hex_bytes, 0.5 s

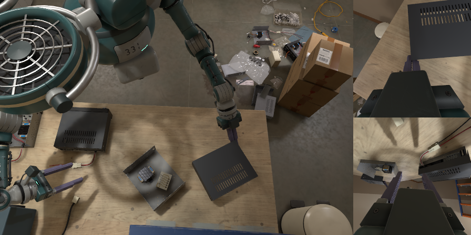R -361 819 163, 53 71 46, -65 0 76, 56. L 215 893 289, 28 79 -55, -89 0 -45, 2. Camera 935, -1 91 41, 100 1 0

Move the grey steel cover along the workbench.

8008008008008008004D78727EF85663F7FAA42FFF
